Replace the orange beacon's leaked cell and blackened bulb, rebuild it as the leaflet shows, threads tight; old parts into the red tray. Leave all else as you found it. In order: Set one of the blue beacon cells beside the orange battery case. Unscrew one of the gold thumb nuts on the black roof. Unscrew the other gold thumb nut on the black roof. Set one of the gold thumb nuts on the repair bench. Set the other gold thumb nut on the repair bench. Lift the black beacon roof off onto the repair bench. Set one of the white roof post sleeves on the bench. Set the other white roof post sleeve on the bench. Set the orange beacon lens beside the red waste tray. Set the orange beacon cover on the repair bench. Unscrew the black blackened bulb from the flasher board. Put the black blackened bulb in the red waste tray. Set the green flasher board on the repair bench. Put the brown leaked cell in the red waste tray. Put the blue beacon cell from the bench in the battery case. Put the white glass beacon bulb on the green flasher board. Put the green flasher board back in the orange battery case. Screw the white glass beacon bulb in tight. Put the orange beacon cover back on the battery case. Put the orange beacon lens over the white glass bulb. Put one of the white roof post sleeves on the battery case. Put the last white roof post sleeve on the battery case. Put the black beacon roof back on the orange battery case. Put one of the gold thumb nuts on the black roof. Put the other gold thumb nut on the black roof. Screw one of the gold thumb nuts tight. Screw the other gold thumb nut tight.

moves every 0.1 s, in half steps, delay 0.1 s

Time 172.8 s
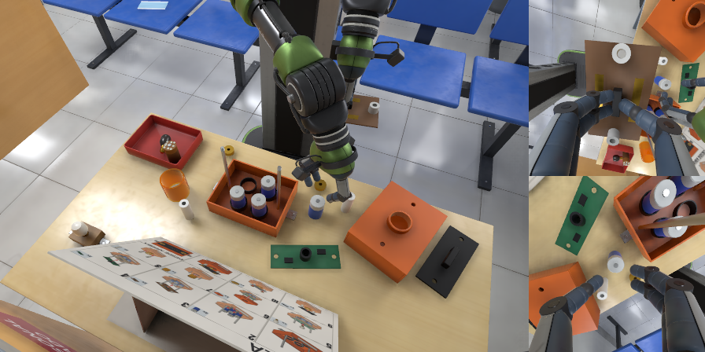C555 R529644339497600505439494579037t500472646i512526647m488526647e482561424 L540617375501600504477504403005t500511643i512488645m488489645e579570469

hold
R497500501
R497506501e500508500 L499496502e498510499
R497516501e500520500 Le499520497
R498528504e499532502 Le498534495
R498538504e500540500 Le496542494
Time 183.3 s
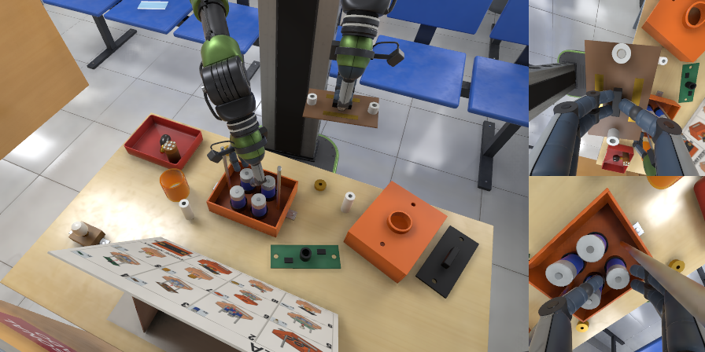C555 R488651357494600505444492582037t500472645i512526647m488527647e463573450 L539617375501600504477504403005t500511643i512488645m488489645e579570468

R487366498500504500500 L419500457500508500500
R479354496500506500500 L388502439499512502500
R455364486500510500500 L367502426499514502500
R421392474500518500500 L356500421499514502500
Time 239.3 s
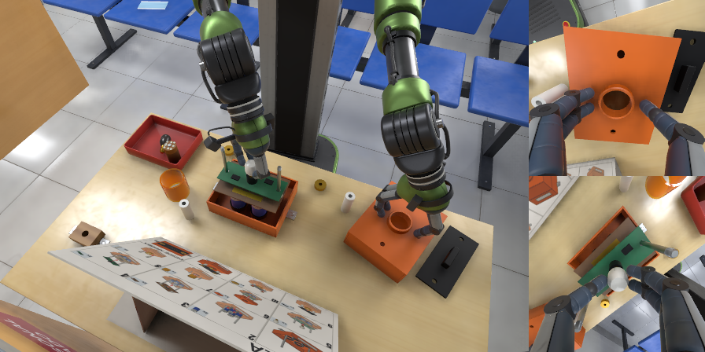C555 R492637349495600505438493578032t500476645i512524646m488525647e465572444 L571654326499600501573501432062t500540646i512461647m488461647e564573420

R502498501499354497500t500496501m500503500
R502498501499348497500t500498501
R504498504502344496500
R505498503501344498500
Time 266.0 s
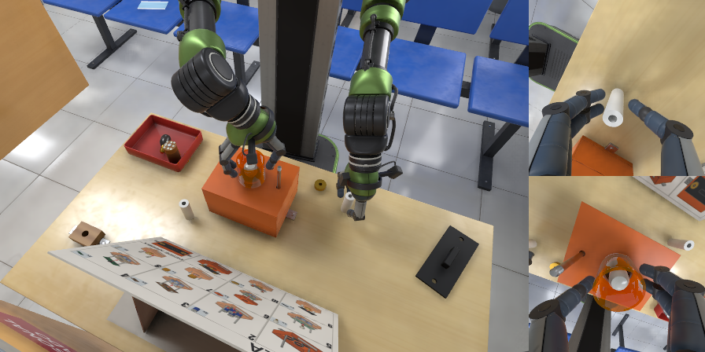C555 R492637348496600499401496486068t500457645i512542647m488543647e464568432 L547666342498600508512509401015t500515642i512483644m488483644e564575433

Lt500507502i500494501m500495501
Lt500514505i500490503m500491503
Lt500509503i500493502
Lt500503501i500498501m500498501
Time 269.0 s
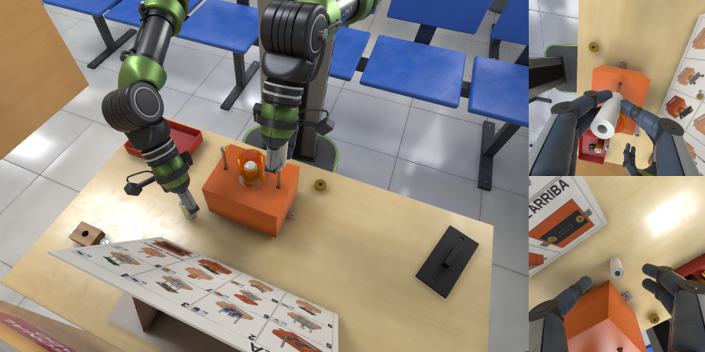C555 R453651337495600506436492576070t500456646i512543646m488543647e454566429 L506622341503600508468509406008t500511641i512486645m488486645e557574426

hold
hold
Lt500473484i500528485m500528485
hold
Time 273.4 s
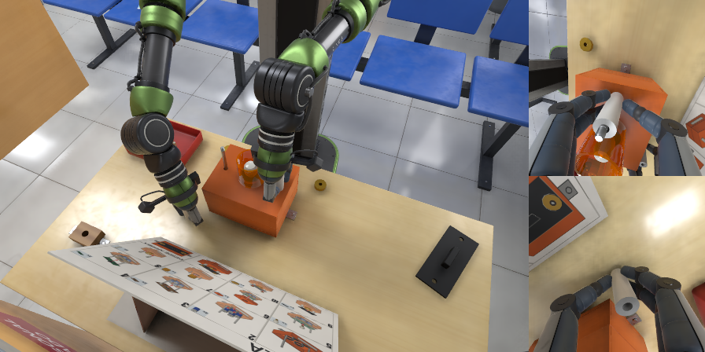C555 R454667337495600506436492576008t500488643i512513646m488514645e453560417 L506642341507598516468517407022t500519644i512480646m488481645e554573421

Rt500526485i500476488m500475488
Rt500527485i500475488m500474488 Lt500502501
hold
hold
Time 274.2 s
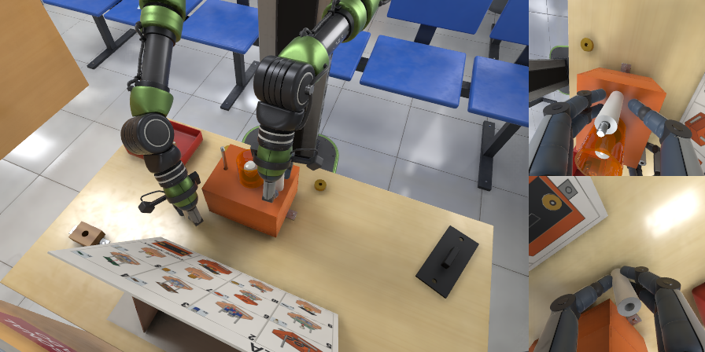C555 R454667337495600506436492576008t500488643i512513645m488514646e453560417 L506637341507599516468517407031t500525645i512477646m488477646e554573422

R501482503500498500500 L519402498500494500500
R503456504500496500500 L549416487498484499500
R505422507500490500500 L584450475496472498500
R512390513500482500500 L614492466495460497500
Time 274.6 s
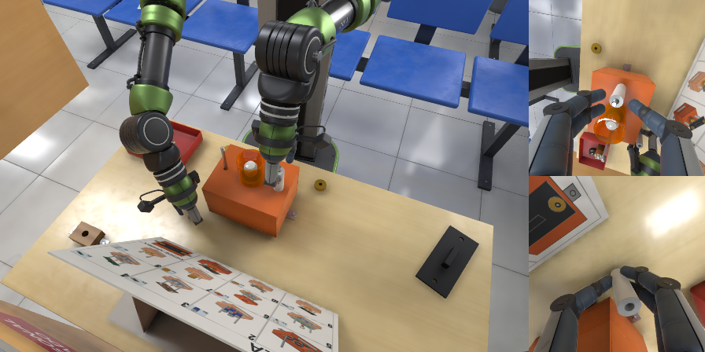C555 R454664337495600506435492575008t500488643i512513645m488514646e454563423 L510624340506599515473516405031t500525645i512477646m488477646e556573422

R520370519500470500500 L630528460493454496500
R528360525500460500500 L638550458493450496500
R537360532501442498500t500524487 L639560456492450498500
R549364540501424498500 L639564456490450497500
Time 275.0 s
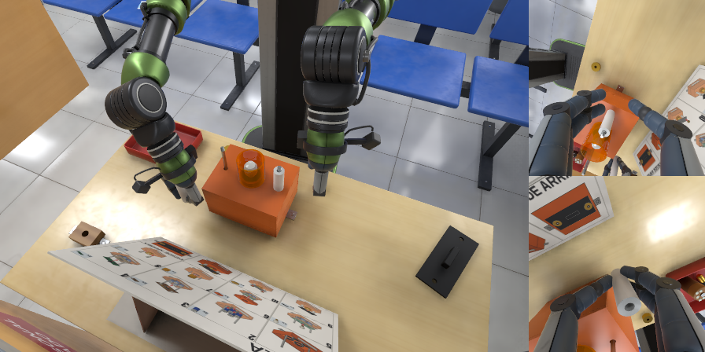C555 R457644340494600504423493564008t500488643i512513645m488514646e456568434 L530628333503599513498514401031t500525645i512477646m488477646e560574424

R560372546501408498500 L639564456490452497500
R568382552500396500500 L641566457492452498500
R571406554500390500500 L641564457492452498500
R570438556502388501500 L641564457492450498500
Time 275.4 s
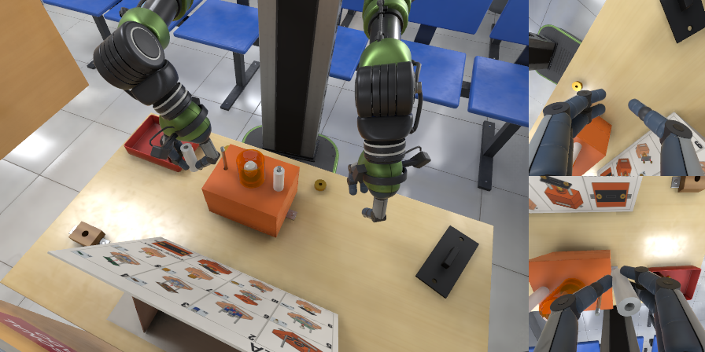C555 R466623347493600500402493519008t500488643i512513645m488514646e458570437 L552638326501599510525510404031t500525645i512477646m488477646e563574421

R564476550504400502500 L638564458494450499500
R552508540504420502500 L638564458494450499500
R534524526502448501500 L636564457494450499500
R517524515503472499500 L636562457494452499500
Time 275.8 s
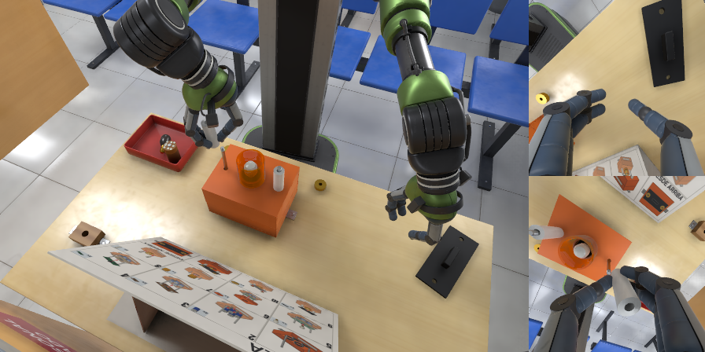C555 R477620354492600496407491464008t500488643i512513645m488514646e460570436 L577651318498600507554507416031t500525645i512477646m488477646e566571412

L625556460494456499500
L606546468496462500500
L576532478496472500500
R499500502 L542516488
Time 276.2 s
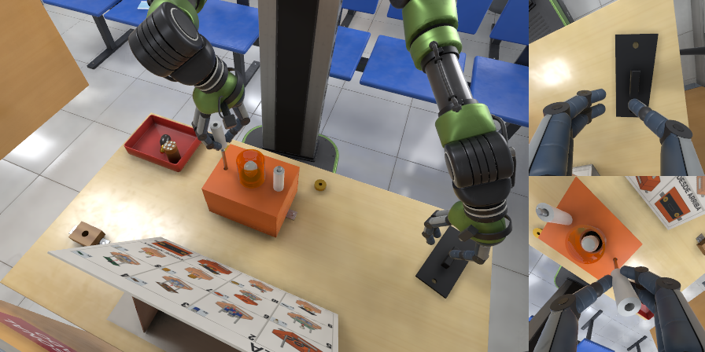C555 R478622355493600497409492459008t500488643i512513645m488514646e461569436 L596659312496600504571506430031t500525645i512477646m488477646e572566400

Rt500524488m500475487
hold
R498498504
hold
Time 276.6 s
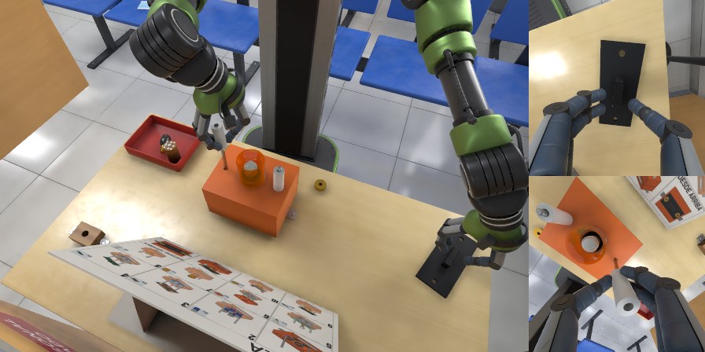C555 R478622355493600497409492459008t500487643i512513645m488513645e461569436 L598660311496600503573505432031t500525645i512477646m488477646e573565398

R499498502499500502500t500523488i500479489m500477488 L499498502
R501502503495500509500
R503504504492500516500t500523489
R504508506493500514500
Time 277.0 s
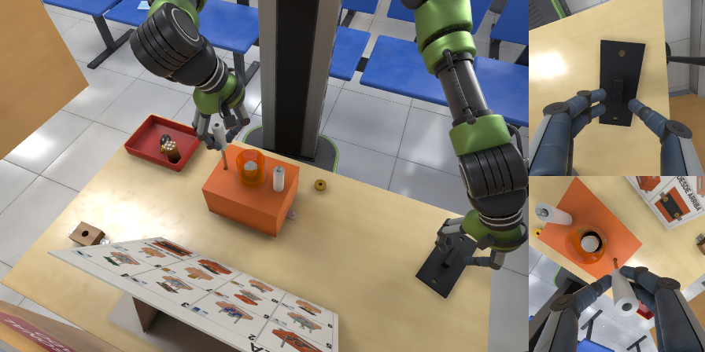C555 R478623355489599495409488460008t500487643i512512645m488513645e461570437 L598660311496600503573505432031t500525645i512477646m488477646e573565398

R502510505
R498512504498500504500
R499514502
Ri500480490m500478489
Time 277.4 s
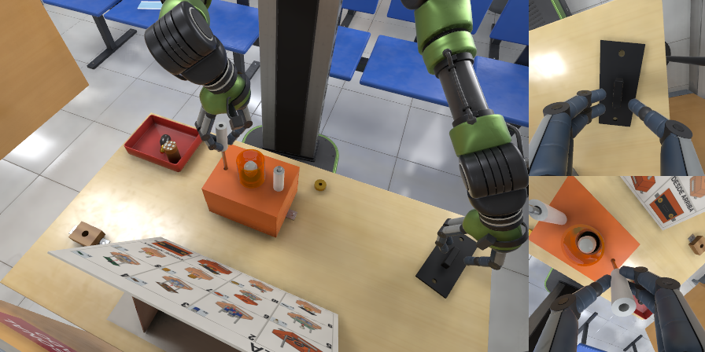C555 R478624355485599493410484460009t500487644i512512645m488513645e462570438 L598660311496600503573505432031t500525645i512477646m488477646e573565398

hold
hold
hold
hold
hold
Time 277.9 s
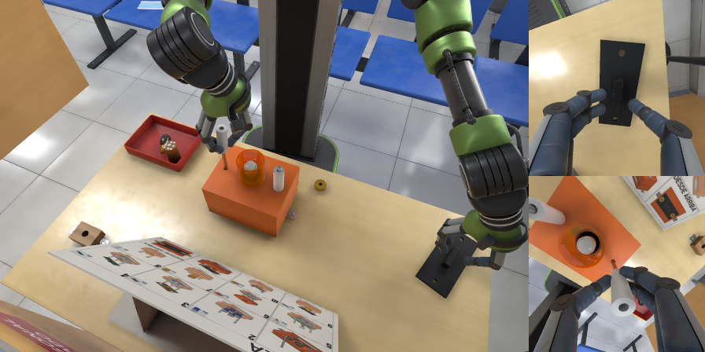C555 R478625355485599493410483460009t500487644i512512645m488513645e462570438 L598660311496600503573505432031t500525645i512477646m488477646e573565398

R498498504
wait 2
R498518504 L501510503
R498538504 L503522504501498498500t500497500i500503500m500502500
R498554504 L503534504t500501500i500499500m500499500
R499560502 L501536503t500496499i500503499m500503499
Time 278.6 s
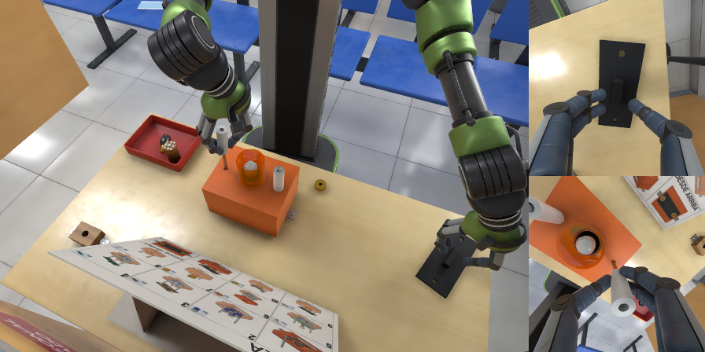C555 R478630355485599493410483460009t500487644i512512645m488513645e462570438 L598663311497600503573505432029t500523645i512478646m488478646e574564395

R499562502t500523489i500481491 L499526502t500501500i500499500m500499500
R500558504 L499516502
R500548504 Lm500499501
R500534504 L500500504
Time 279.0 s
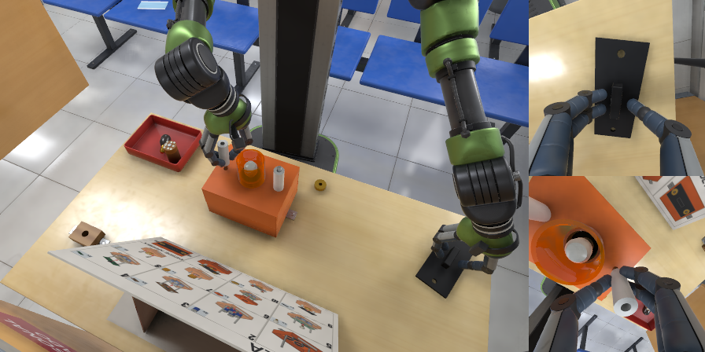C555 R478640355485599494410484460009t500487644i512512645m488513645e462570437 L598667311497600504573505432029t500524645i512477646m488477646e574562391

hold
R501508503t500521490m500479490
hold
hold
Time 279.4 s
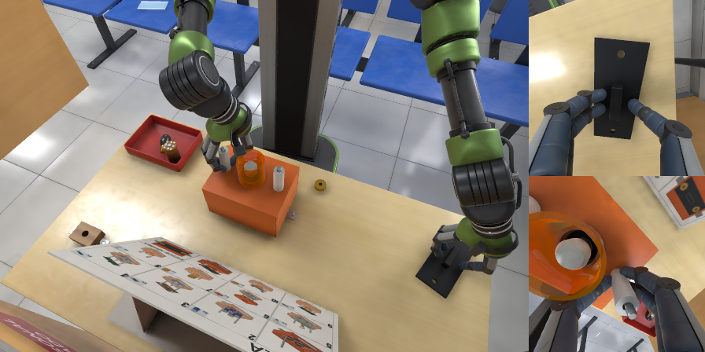C555 R478642355485599494410484460009t500487644i512513645m488513645e462570437 L599667311497600503574505432030t500524645i512477646m488477647e574562391

Ri500481491
hold
Rt500511496i500490496m500489496 Lt500493500i500507500m500508500
Rt500499500i500499500m500499500 Lt500489500i500511500m500512500
Rt500498500i500501500m500501500 L498498504t500489500i500511500
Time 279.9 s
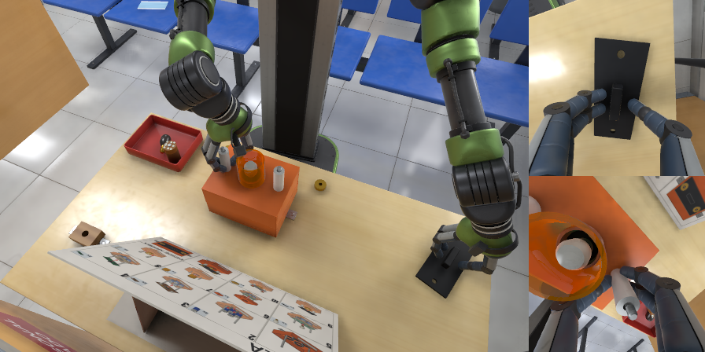C555 R478642355485599493410484460009t500487644i512513646m488514646e462570437 L599667311497600503574505432024t500521645i512480646m488480647e574562391

Rt500497500i500502500m500502500 Lt500496499i500503499m500504499
R498484504t500497500i500503500m500503500 Lt500484493i500512495m500513494
R498454504t500492501i500509500m500508500 Lt500474485i500520490m500521489
R499422502t500489501i500513500m500512500 Lt500470481i500524488m500525487
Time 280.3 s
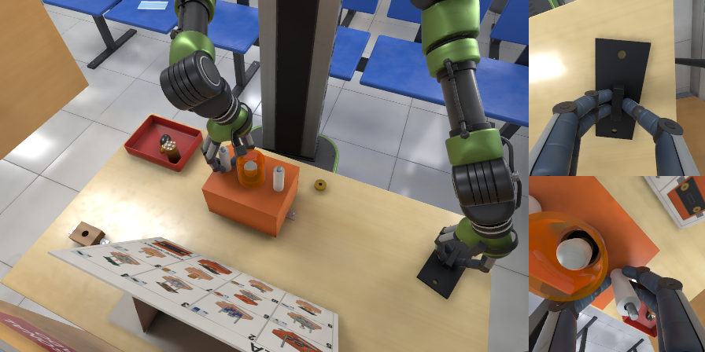C555 R478640355485599494410484460018t500482644i512518646m488518646e462570437 L598668311497600504574505432008t500513644i512487645m488488646e574562391

R499400502i500510500m500509500 Lt500469479i500527486m500528485
R496402521499514497500t500494501 L493480505500502500500t500468479i500528485m500529484
R491424554499536493500 L483456507500506500500i500529485
R485472587500558491500 L458430517500514500500
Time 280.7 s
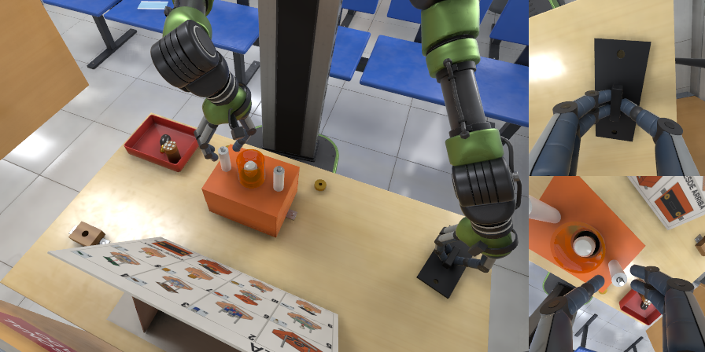C555 R478625357486599494407484466037t500473645i512527646m488527646e461571441 L598665311497600504573505432007t500511643i512487645m488487646e573563394

R483530610499572488500t500499500 L422416530498526499500m500530484
R483580613500576487500 L392410544498536499500
R484614606501572489500 L375412549498540499500
R486630589500562491500 L370412549500542500500
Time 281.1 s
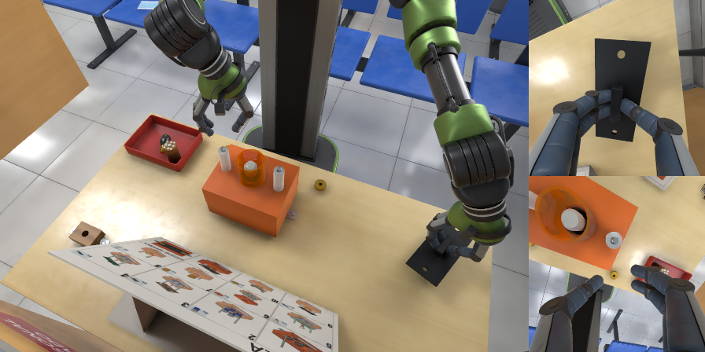C555 R476631372490599498400490500038t500472645i512527646m488527646e459575462 L586654315498600503563504423007t500511643i512487645m488487646e567571411

R490642573501550494500 L369414546502544501500
R492638556500540496500 L369416546501544503500
R494622544500530496500 L369416546501544503500
R495588531499520497500 L368414548499544502500
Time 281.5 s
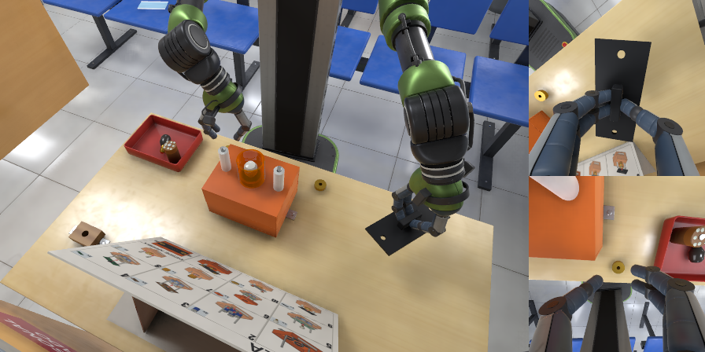C555 R474656384494600502405494530038t500472645i512527646m488527646e459575472 L563638323499600503540504409007t500511643i512487645m488487646e564574424

R497550519 L368414548500544500500
L367416549502544501500
L367420549502544501500
L363430549502544501500
